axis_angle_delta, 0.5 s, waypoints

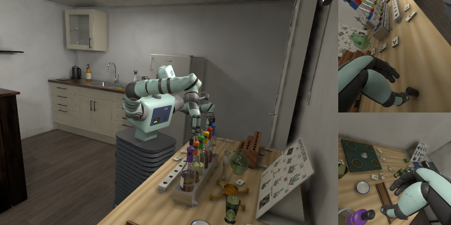R 640 -385 1159, 0 -1 -100, 70 -71 1, 31, tips 13 17 104, 18 61 105, 3 61 105. L 305 353 885, 0 0 -100, -62 78 0, 32, tips 13 -17 104, 18 -61 105, 3 -62 105. Base. Camera 1090 -1103 1448, -61 75 -25, 76 64 6

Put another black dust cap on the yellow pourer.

right position: 0.0 0.0 0.0; gripper: 3.2; thumb: 0.0 0.0 0.0; index: 0.0 0.0 0.0; middle: 0.0 0.0 0.0
left position: -0.2 0.1 -4.0; gripper: 2.0; thumb: 0.0 -0.6 0.0; index: 0.0 0.7 0.0; middle: 0.0 0.7 0.0
base: 0.0 0.0 0.0
